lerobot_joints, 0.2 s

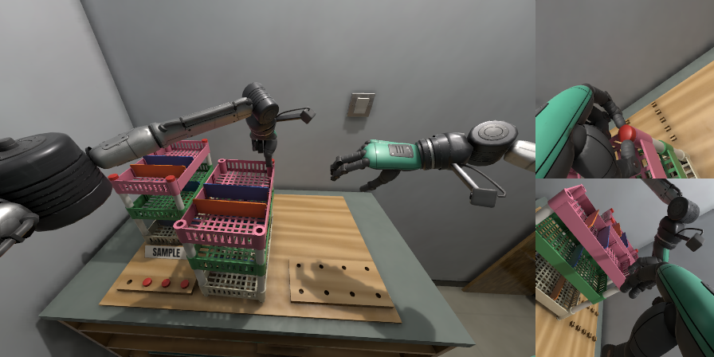R joints 41 95 -35 118 143 -43 -78, 433 -244 1196, 45 30 -84, 17 90 41, 70, tips 15 4 124, 23 89 125, 6 89 125, -10 41 66, -21 39 59. L joints 96 10 -83 72 62 -77 55, 583 -64 1172, 0 0 -100, -99 15 0, 8, tips 18 -31 106, 18 -62 108, 7 -45 63, -10 -42 56, -22 -42 51. Torso joints 365. Base. Camera 101 -9 1442, 83 -9 -56, -10 -99 0
{"right_j1.pos": 40.8, "right_j2.pos": 94.5, "right_j3.pos": -35.1, "right_j4.pos": 117.7, "right_j5.pos": 143.4, "right_j6.pos": -43.2, "right_j7.pos": -78.3, "right_grip.pos": 73, "right_thumb_x.pos": 15.0, "right_thumb_y.pos": 4.2, "right_thumb_z.pos": 124.1, "right_index_x.pos": 23.3, "right_index_y.pos": 88.9, "right_index_z.pos": 125.3, "right_middle_x.pos": 6.5, "right_middle_y.pos": 89.2, "right_middle_z.pos": 125.4, "right_ring_x.pos": -10.1, "right_ring_y.pos": 40.5, "right_ring_z.pos": 65.6, "right_little_x.pos": -21.3, "right_little_y.pos": 38.9, "right_little_z.pos": 59.1, "left_j1.pos": 96.2, "left_j2.pos": 9.8, "left_j3.pos": -83.0, "left_j4.pos": 72.4, "left_j5.pos": 62.1, "left_j6.pos": -77.0, "left_j7.pos": 55.3, "left_grip.pos": 8, "left_thumb_x.pos": 18.3, "left_thumb_y.pos": -30.6, "left_thumb_z.pos": 106.4, "left_index_x.pos": 18.4, "left_index_y.pos": -62.0, "left_index_z.pos": 108.3, "left_middle_x.pos": 6.6, "left_middle_y.pos": -44.7, "left_middle_z.pos": 62.8, "left_ring_x.pos": -10.5, "left_ring_y.pos": -41.9, "left_ring_z.pos": 56.1, "left_little_x.pos": -22.1, "left_little_y.pos": -42.0, "left_little_z.pos": 50.9, "t1.pos": 364.8, "forward.pos": 0.0, "left.pos": 0.0, "turn_left.pos": 0.0}

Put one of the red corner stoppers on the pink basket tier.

{"right_j1.pos": 40.8, "right_j2.pos": 94.4, "right_j3.pos": -35.1, "right_j4.pos": 117.6, "right_j5.pos": 143.3, "right_j6.pos": -43.2, "right_j7.pos": -78.2, "right_grip.pos": 73, "right_thumb_x.pos": 15.1, "right_thumb_y.pos": 4.1, "right_thumb_z.pos": 124.1, "right_index_x.pos": 23.2, "right_index_y.pos": 89.1, "right_index_z.pos": 125.2, "right_middle_x.pos": 6.4, "right_middle_y.pos": 89.2, "right_middle_z.pos": 125.4, "right_ring_x.pos": -10.2, "right_ring_y.pos": 40.4, "right_ring_z.pos": 65.8, "right_little_x.pos": -21.0, "right_little_y.pos": 39.0, "right_little_z.pos": 59.2, "left_j1.pos": 96.1, "left_j2.pos": 9.7, "left_j3.pos": -83.1, "left_j4.pos": 72.2, "left_j5.pos": 62.1, "left_j6.pos": -77.0, "left_j7.pos": 55.3, "left_grip.pos": 0, "left_thumb_x.pos": 18.5, "left_thumb_y.pos": -36.7, "left_thumb_z.pos": 103.1, "left_index_x.pos": 19.0, "left_index_y.pos": -52.9, "left_index_z.pos": 104.0, "left_middle_x.pos": 6.6, "left_middle_y.pos": -44.7, "left_middle_z.pos": 62.8, "left_ring_x.pos": -10.7, "left_ring_y.pos": -42.1, "left_ring_z.pos": 56.0, "left_little_x.pos": -21.7, "left_little_y.pos": -42.0, "left_little_z.pos": 50.7, "t1.pos": 364.8, "forward.pos": 0.0, "left.pos": 0.0, "turn_left.pos": 0.0}
